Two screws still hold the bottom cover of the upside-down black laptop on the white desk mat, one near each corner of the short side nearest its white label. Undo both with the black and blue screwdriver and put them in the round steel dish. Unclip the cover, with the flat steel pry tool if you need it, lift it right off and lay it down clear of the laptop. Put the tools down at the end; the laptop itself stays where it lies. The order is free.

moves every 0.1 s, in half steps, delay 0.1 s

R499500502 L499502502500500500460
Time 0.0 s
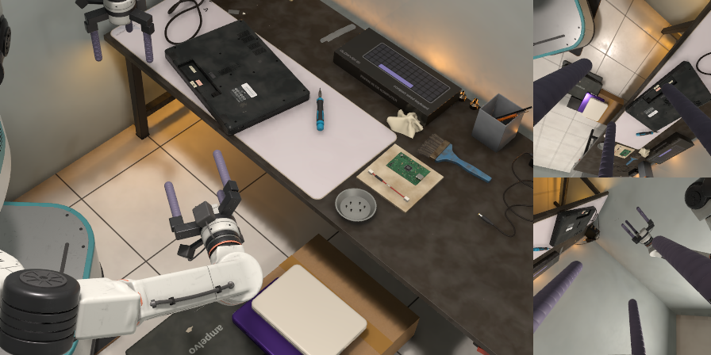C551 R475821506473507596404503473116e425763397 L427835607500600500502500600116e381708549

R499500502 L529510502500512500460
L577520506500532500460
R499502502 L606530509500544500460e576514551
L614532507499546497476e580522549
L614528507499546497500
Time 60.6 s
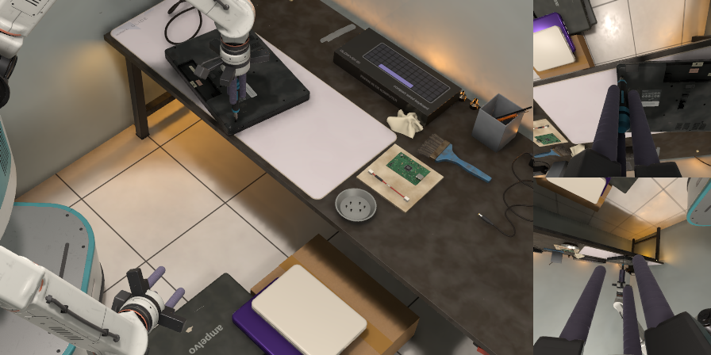C551 R459859467523557579430566473048e396737408 L490868603500600499424501565017e417739591

L497506501502392501500
L497506501500394500500
L497506501500396500500
L498506499502398501500
L500506500502400501500
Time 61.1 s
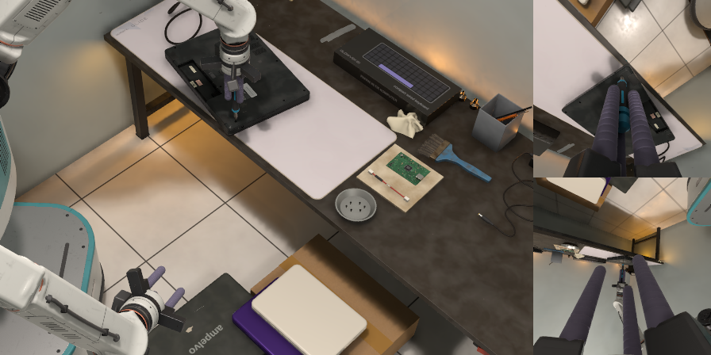C551 R459858467523557579430566473048e396737408 L489868603501600499404500470017e421739574

L499506502500404500500
L499506502500406500500
L497506501500408500500
L498506499502410501500
L498504499502436501500
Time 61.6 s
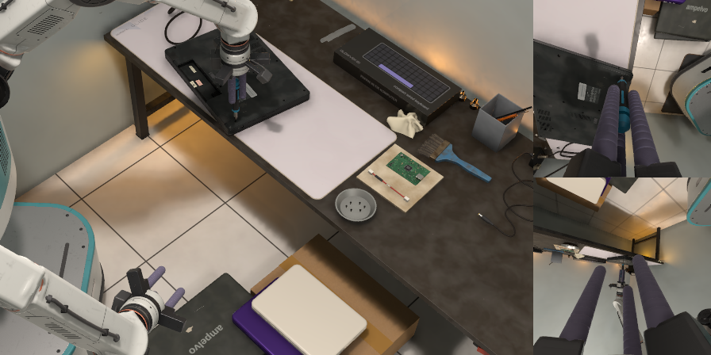C551 R459859467523557579430566473048e396737408 L490868603500600499464499407017e424743562

L499500502
L499498502500522500500
L498498499500564500500
L498500499500586500500
L499502502498592499500
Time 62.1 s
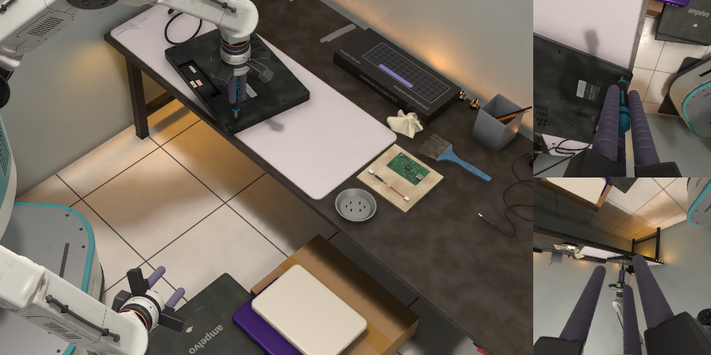C551 R459858467523557579430566473048e396737408 L490868603500600500453500412017e424744560

L499500502498594499500
L499500502500596500500
L498502499500598500500
L500502500500600500500
L499502502500602500500
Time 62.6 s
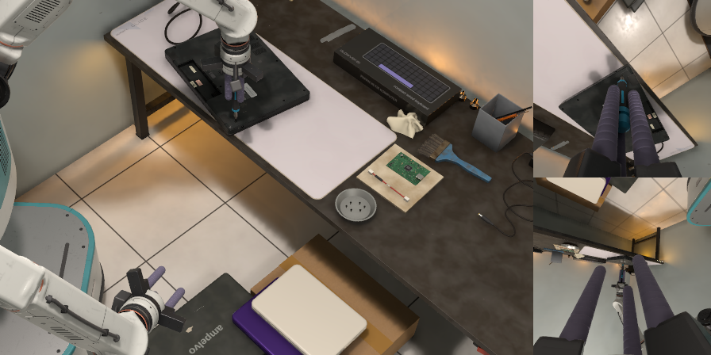C551 R459858467523557579430566473048e396737408 L490868603500600500400500493017e421739576

L499500502500606500500
L499500502498608499500
L497502501498608499500
L497502501500608500500
L499500502500608500500
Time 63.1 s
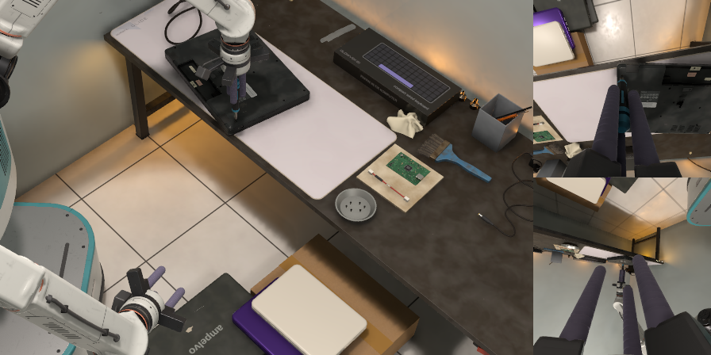C551 R459859467523557579430566473048e396737408 L489868603500600500442500582017e417738592

L499502502500608500500
L499502502500608500500
L499502502498608499500e487522572
L499500502498608499500
L497502501501608498500
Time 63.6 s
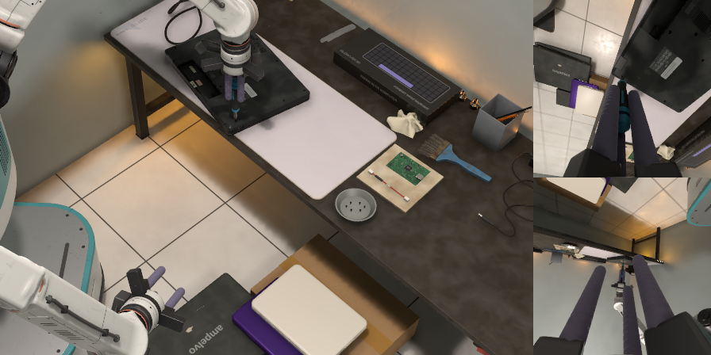C551 R459858467523557579430566473048e396737408 L490867603500600499541501591017e413743611

L498502499501610498500e489536565
L500502500500610500500
L499502502498606499500
L497502501500604500500
L497502501500602500500
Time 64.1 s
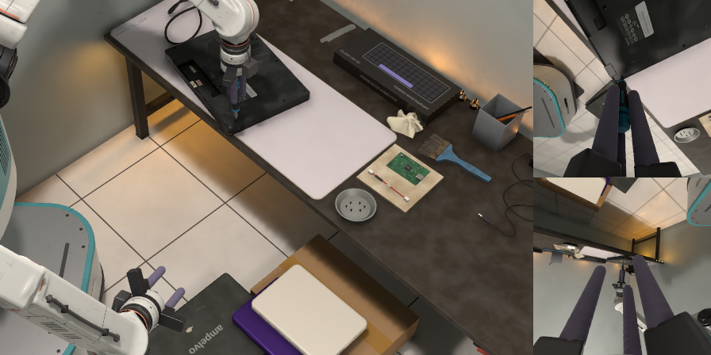C551 R459859467523557579430566473048e396737408 L490867603500600500598500522017e409751625

L499502502500600500500e496548547
L499502502500580500500
L499502502500540500500
L498502499
L497506501
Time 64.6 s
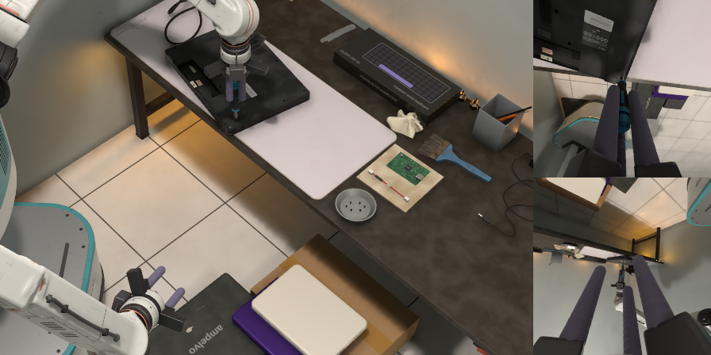C551 R459859467523557579430566473048e396737408 L490867603500600500590500457017e407760635

hold
hold
hold
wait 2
L499504502500460500500
L499504502500418500500
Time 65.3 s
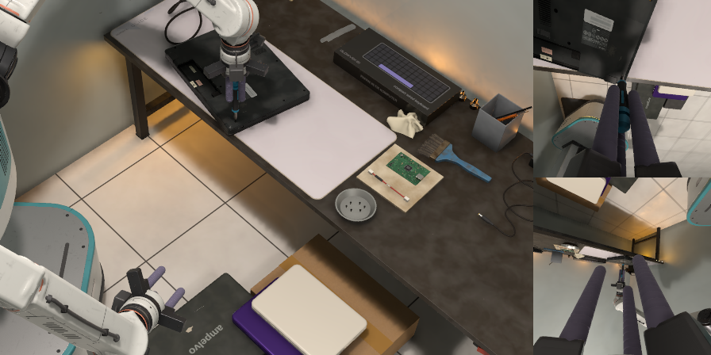C551 R459859467523557579430566473048e396737408 L490868603500600500592500461017e408760635

L497504501500400500500e515464455
L497504501500398500500
L497504501500398500500
L499504502499396502500
L499506502499396502500
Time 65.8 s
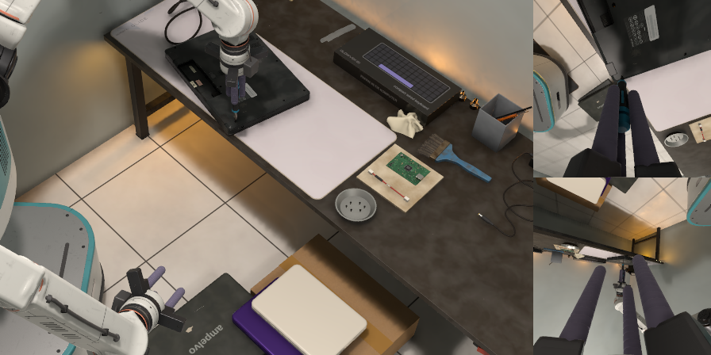C551 R459859467523557579430566473048e396737408 L490868603500600500586500551017e410750623

L497506501502398501500e521474437
L497506501502398501500
L497506501500398500500
L497506501499398502500
L497506501499398502500
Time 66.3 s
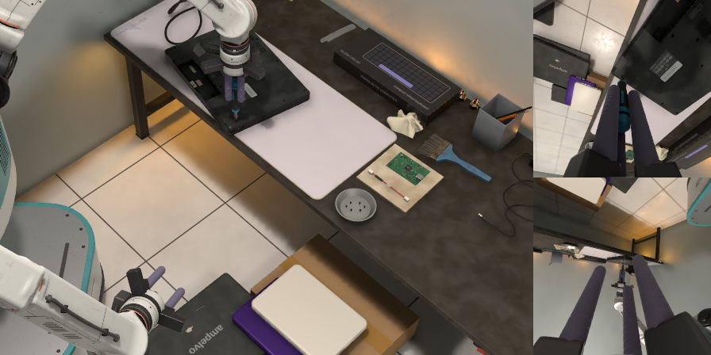C551 R459859467523557579430566473048e396737408 L490868603501600499505501600017e413741607

L499506502501398503500
L498506499502398501500
L498506499502396501500
L497506501500396500500
L497506501500398500500
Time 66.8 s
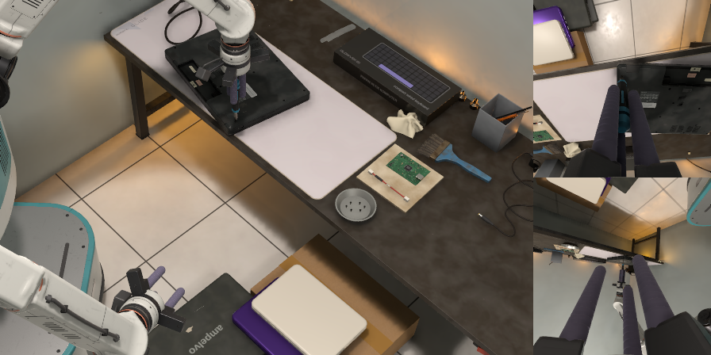C551 R459859467523557579430566473048e396737408 L490868603500600500420500560017e418738588

L497506501500398500500e520508444
L500506500502398501500
L499506502501398503500
L497506501500400500500
L497506501500402500500
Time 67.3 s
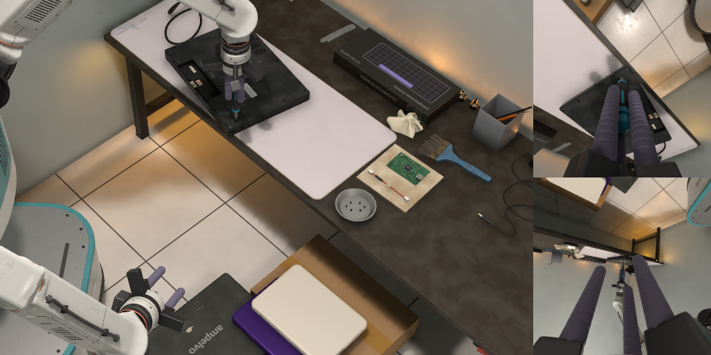C551 R459859467523557579430566473048e396737408 L490868603500600499409500458017e422740571

L498506499502404501500
L500506500502406501500
L497504501500432500500
L497500501500470500500
L499498502
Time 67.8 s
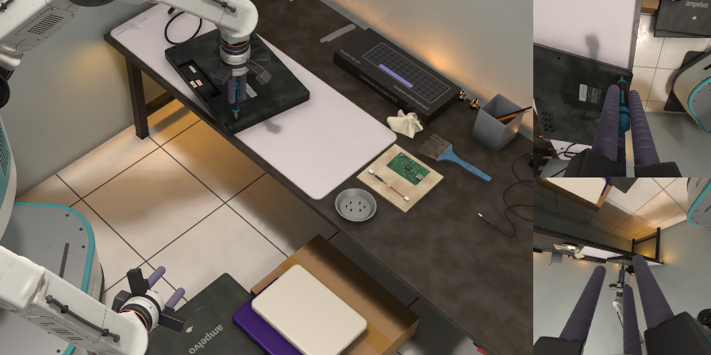C551 R459859467523557579430566473048e396737408 L490868603500600499455500411017e424743562

L500494500
L500490500
L497488501
L497490501
L499492502
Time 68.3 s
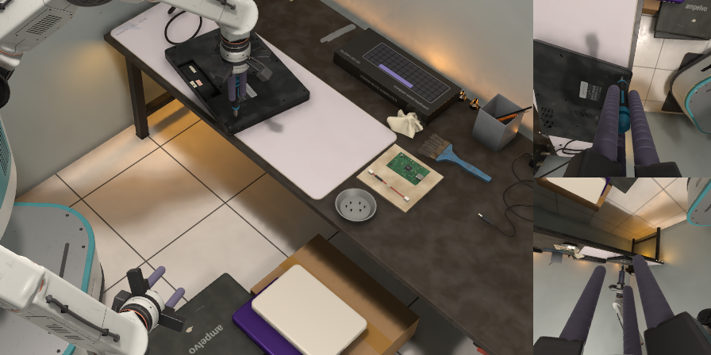C551 R459858467523557579430566473048e396737408 L490865603500600500455500411017e423742561

L499496502
hold
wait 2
L500504500
L500506500500506500500
L499504502500538500500
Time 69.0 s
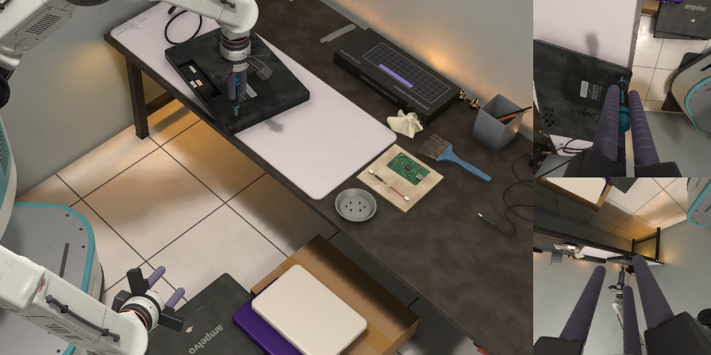C551 R459859467523557579430566473048e396737408 L490865603500600500455500411017e423742561

L497502501500574500500
L497500501498592499500
L499500502498596499500
L499502502500600500500
L499502502501602498500
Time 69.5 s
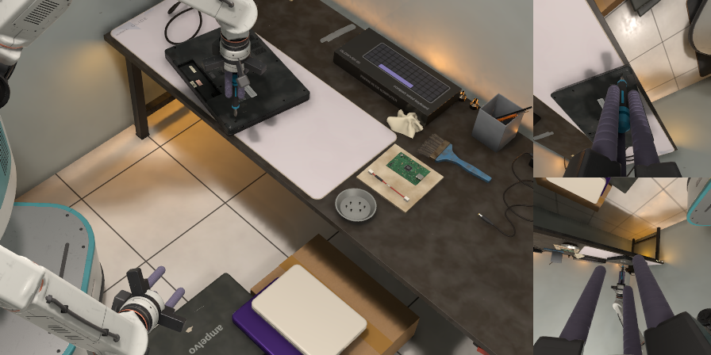C551 R459858467523557579430566473048e396737408 L489865603500600500406500465017e421739570

L499500502500602500500
L499500502500602500500
L500502500500602500500
L497502501498602499500
L497502501498602499500
